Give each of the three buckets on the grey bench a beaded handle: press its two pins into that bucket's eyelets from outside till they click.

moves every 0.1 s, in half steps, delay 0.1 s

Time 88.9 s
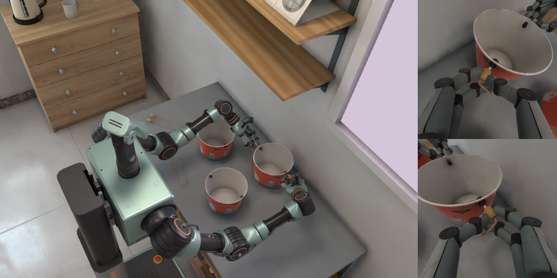C551 R606860492498555583599492508000t500496643i512518648m488498642e537837405 L570859539565567464468481407000t500505642i512483648m488501641e466838517

hold
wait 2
R496498498 L499498496500498500500
R494498499 L501498492
L501498492
R494496502 L501498494
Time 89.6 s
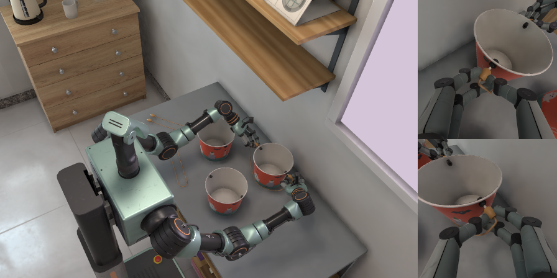C551 R605859492498555583599492508000t500496643i512518648m488498642e537837405 L570859539565567464469481407000t500505642i512483648m488501641e466838517

R494496505 L501498494
R494498505 L502498493
R494498505 L502498493
R494498505 L502498493
L501498494
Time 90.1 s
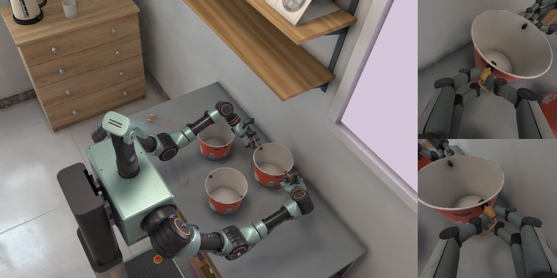C551 R604859493498555583599492508000t500496643i512518648m488498642e536837406 L571859537565567464469481407000t500505642i512483648m488501641e467838516

R496498501
hold
R497498500
hold
hold
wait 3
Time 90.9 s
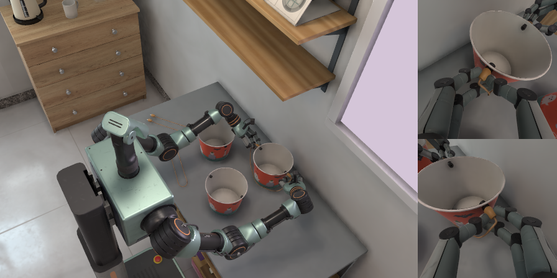C551 R604859494498555583599492508000t500496643i512518648m488498642e536837406 L571859537565567464469481407000t500505642i512483648m488501641e467838516

R496498501 L500498497
R495498504 L502498496
R495498504 L502498493
R495498504 L504498492
R494498505 L504498492
R492498506 L506498491
